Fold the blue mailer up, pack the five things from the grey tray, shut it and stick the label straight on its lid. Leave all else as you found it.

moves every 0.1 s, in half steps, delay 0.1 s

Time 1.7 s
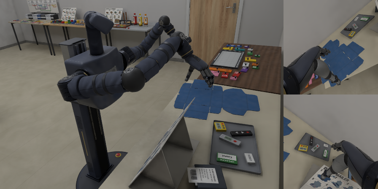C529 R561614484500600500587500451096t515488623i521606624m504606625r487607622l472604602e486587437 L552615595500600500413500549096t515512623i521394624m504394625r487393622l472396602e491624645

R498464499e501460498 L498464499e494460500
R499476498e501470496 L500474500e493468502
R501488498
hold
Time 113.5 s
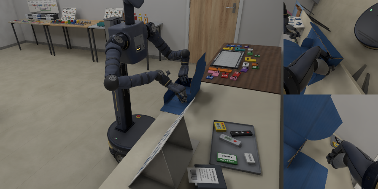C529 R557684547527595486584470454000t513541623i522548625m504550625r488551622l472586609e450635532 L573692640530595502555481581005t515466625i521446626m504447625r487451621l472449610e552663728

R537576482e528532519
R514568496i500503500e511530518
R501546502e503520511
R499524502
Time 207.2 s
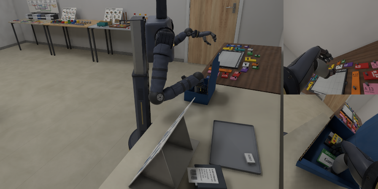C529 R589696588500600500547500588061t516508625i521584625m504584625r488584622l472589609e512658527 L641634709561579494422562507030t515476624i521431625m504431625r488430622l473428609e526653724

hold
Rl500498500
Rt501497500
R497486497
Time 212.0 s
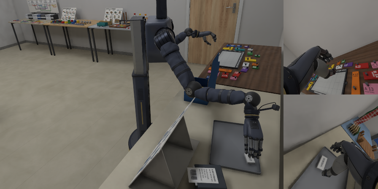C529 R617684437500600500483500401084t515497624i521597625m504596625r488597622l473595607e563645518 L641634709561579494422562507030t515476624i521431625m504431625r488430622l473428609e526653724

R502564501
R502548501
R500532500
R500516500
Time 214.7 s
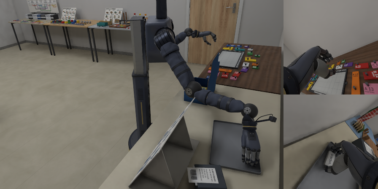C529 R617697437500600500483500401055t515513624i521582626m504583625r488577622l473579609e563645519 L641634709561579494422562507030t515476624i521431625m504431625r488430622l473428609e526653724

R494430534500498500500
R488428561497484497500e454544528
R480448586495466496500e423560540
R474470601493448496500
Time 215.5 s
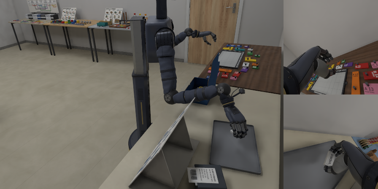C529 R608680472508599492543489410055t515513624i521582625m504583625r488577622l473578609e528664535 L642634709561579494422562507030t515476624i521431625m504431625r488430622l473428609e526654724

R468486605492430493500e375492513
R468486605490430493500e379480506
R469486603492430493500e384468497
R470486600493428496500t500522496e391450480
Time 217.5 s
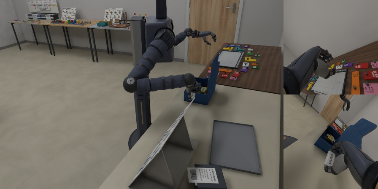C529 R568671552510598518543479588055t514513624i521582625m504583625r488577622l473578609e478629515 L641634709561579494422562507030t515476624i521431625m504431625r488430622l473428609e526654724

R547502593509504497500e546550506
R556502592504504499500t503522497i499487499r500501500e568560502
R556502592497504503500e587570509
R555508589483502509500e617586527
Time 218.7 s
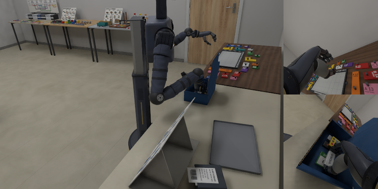C529 R588691589499600500547501588055t515513624i521583626m504583625r487577622l473578609e513660529 L641634709561579494422562507030t515476624i521431625m504431625r488430622l473428609e526654724

Rt501500500i500501500m500501500r500501500
Rt501498500i500502500m500502500r500502500l500502500
Rt500497500i500503500m500503500r500504500l500504500
Rt500497500i500503500m500504500r500505500l500505500
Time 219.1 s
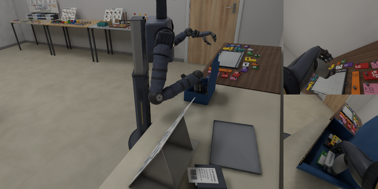C529 R588694589500600500547500588059t516511625i521585626m504585626r488578622l473580609e511659529 L641634709561579494422562507030t515476624i521431625m504431625r488430622l473428609e526654724

Rt500494500i500505500m500505500r500510500l500507500
Ri500502500
Rt500497500m500502500r500505500
Ri500499500l501501500
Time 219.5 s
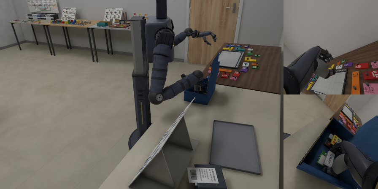C529 R588694589500600500547500588069t515505625i521588626m504590626r488588622l473588609e511659529 L641634709561579494422562507030t515476624i521431625m504431625r488430622l473428609e526654724

Rl500502500
hold
Rl500502500
hold
R500480500
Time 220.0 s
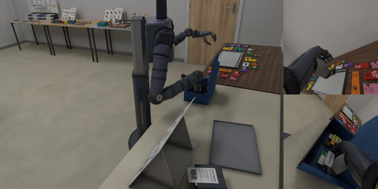C529 R588694589500600500547500588069t515505625i521588626m504590626r488588622l473590609e511659529 L642634709561579494422562507030t515476624i521431625m504431625r488430622l473428609e526654724

R500446500e515502500
R499424502m500498500e525504501
R499420504e534506500
R498420506e544508501
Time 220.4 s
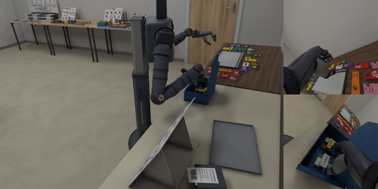C529 R588682589500600500547500588068t515505625i521588626m504589626r488588622l473590609e514660529 L641634709561579494422562507030t515476624i521431625m504431625r488430622l473428609e526653724

R497422510e553508505
R498442508500500500500e542506506
hold
R500496500
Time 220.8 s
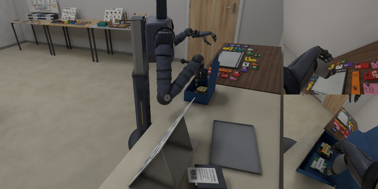C529 R587668590500600499547500588068t515505625i521588626m504588626r488588622l473590609e524661530 L642634709561579494422562507030t515476624i521431625m504431625r488430622l473428609e526653724

R500500500
hold
B499500497
B498500488
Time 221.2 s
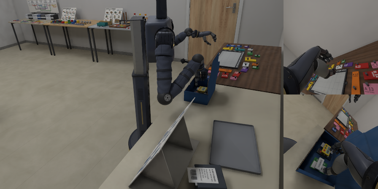C529 R587668590500600500547500588068t515505625i521588626m504588626r488588622l473590609e524661530 L642634708561579494422562507030t515476624i521431625m504431625r488430622l473428609e526653724

B496500476
B493500463
L501500496 B491500452
B489500442
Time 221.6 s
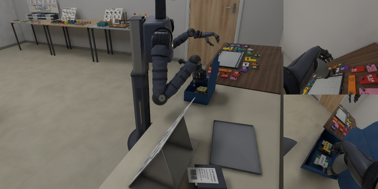C529 R581668584500600500556500583068t515505625i521588626m504588626r488588622l473590609e512661530 L647634696560579488423562515030t515476624i521431625m504431625r488430622l473428609e534654723

R498500499 B487501435
B486501428
L498498499 B486501424
L499498498 B485501422
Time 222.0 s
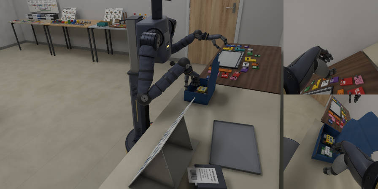C529 R568668574500600500570500571068t515505625i521588626m504588626r488588622l473590609e494661532 L653634672557579477427562528030t515476624i521431625m504431625r488430622l473428609e545654720

R501500498 B485501421
B485501422
B486501426
B487501432
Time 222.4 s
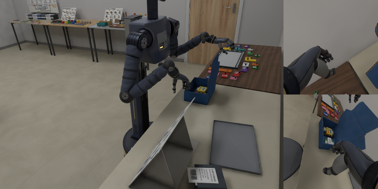C529 R549668564500600500585500553068t515505625i521588626m504588626r488588622l473590609e467661541 L654634640551579465435562545030t515476624i521431625m504431625r488430622l473428609e560654711

B489501440
B490501449
L501500502 B492500460
B494500472
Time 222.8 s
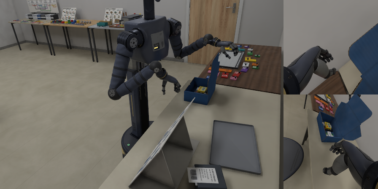C529 R532668559500600500593500537068t515505625i521588626m504588626r488588622l473590609e445661554 L650634615543579456444562556030t515476624i521431625m504431625r488430622l473428609e572654701

R501500502 B497500484
L501502502 B497500497
B491500513
B481500530
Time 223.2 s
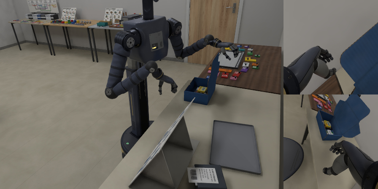C529 R530668560500600500593500536068t515505625i521588626m504588626r488588622l473590609e442661556 L649635614542579456445561557030t515476624i521431625m504431625r488430622l473428609e571654702

R498498506 L497496510 B471499545
B462498557
R499498504 B456498563
B455498565
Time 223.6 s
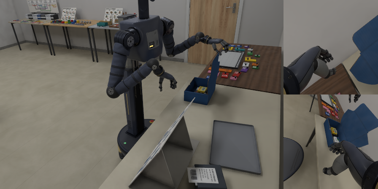C529 R530668578500600500586500550068t515505625i521588626m504588626r488588622l473590609e444661559 L638634651549579463437562547030t515476624i521431625m504431625r488430622l473428609e547653724

L498500499 B456498565
B460498559
L501500498 B467499548
B477499534
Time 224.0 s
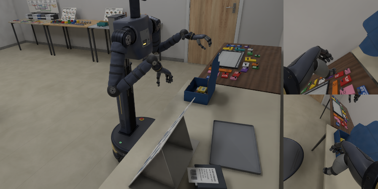C529 R525667596500600499576500565068t515505625i521588626m504588626r488588622l473590609e445661562 L619634687555579472430562535030t515476624i521431625m504431625r488430622l473428609e517653743

B488500518
R504502495 L506502493
L506502493
L503502497
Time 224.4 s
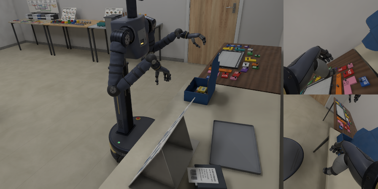C529 R525668599500600500574500567068t515505625i521588626m504588626r488588622l473590609e445661563 L615634692556579474428562533030t515476624i521431625m504431625r488430622l473428609e512653745

hold
hold
hold
R501500498
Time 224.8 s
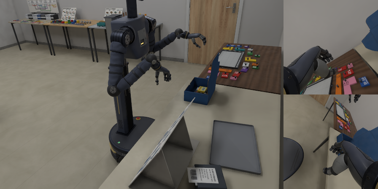C529 R525668599500600500574500567068t515505625i521588626m504588626r488588622l473590609e445661563 L615634692556579474428562533030t515476624i521431625m504431625r488430622l473428609e512653745

hold
hold
R502498494502502501500m500499500r500499500l500499500 L501500496499502504500
R516486469518510503500t500509500i500492500m500491500r500491500l500489501 L509500471490506518500
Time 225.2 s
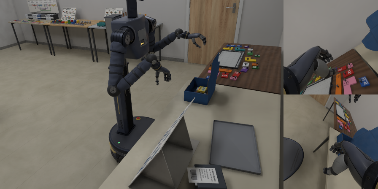C529 R525667598500600500574500567068t515505625i521588626m504588626r488588622l473590609e445661562 L615634692555579473428561533030t515476624i521431625m504431625r488430622l473428609e512653746

R532474441536518505500t500511500i500489500m500488500r500488500l500487500 L518498447481512534500
R541468425544522507500t500511500i500489500m500488500r500488500l500488500 L521498435479516542500
R540468422546522507500t499510500i500488500m500489500r500489500l500492500 L521500435479518544500
R537468425544522507500t499509500i500494500m500494500r500495500e526502495 L521500437479516542500
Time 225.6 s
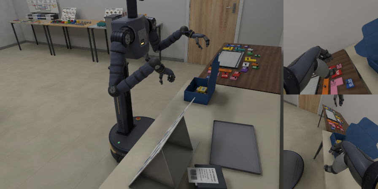C529 R533661585497595530584485552042t515518625i521575626m504574626r488574622l473575609e448660559 L618635678527586456416543534030t515476624i521431625m504431625r488430622l473428609e531649745

R536468427544524507500t500503500i500494500m500495500r500496500l500497500 L521500437479516542500
R538468430544524507500t500504500 L520500435479516544500
R538470428542524506500t500503499i500496499m500498499 L522502434479516544500
R542470431538528507500t500502500i500500499 L525504430477516541500
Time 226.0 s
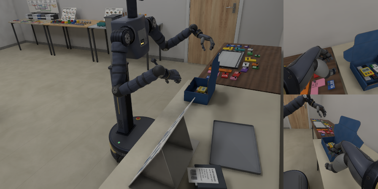C529 R541653570501580560592476530030t515524625i521569626m504569626r488570622l473572609e455660557 L622635664492581442410520540030t515476624i521431625m504431625r488430622l473428609e548645738

R548468439533534510500i500501500 L528506427478516539500
R550466450524540511500m500501500 L538512424482512532500
R554466460517546513500 L549520421488508526500
R554466466511548514500e531500501 L557524423494504513500
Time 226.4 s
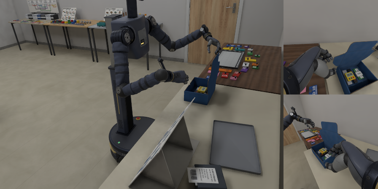C529 R552645559515567573598481497030t515524625i521570625m504569625r488570622l473572609e461659556 L629637646466567434412502547030t515476624i521431625m504431625r488430622l473428609e561643723

R555466471508548515500 L556524431
R561466472507548517500 L535518458
R567470472506544516500 L512506487
R576482475505536512500
